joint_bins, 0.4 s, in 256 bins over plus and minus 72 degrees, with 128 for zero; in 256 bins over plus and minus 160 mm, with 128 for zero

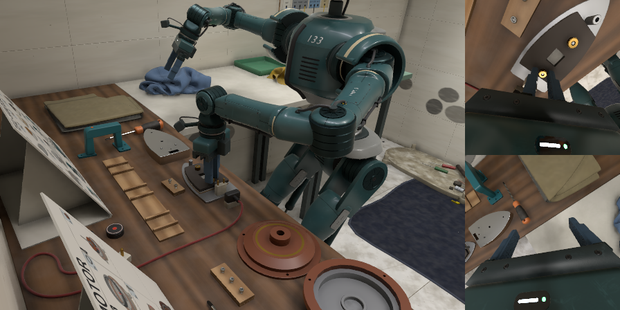R joints 100 75 -90 126 -106 81 57, 449 -313 181, 48 -4 -87, -9 -100 0, 100. L joints 79 42 -87 104 -98 88 15, 445 168 39, -1 1 -100, -74 -68 0, 20. Torso joints 352. Base. Camera 706 964 558, -32 -82 -48, -94 35 4

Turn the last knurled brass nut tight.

128 128 128 128 128 128 128 233 127 128 129 128 128 128 134 24 128 128 128 128
